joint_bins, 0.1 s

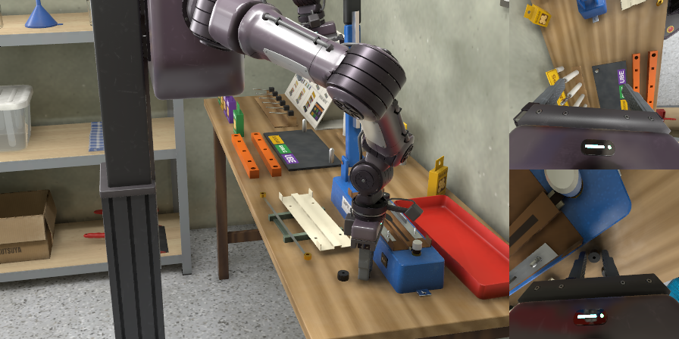R joints 72 57 -117 108 -52 -21 -14, 343 -255 16, 0 0 -100, -50 -86 0, 29. L joints 135 78 -133 126 -74 4 -150, 412 303 281, 19 -11 -98, -94 27 -22, 110. Torso joints 789. Base. Camera -105 -1372 726, 18 91 -38, 98 -20 -1

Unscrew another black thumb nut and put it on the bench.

128 128 128 128 128 128 128 77 128 128 128 128 128 128 128 255 128 128 128 128
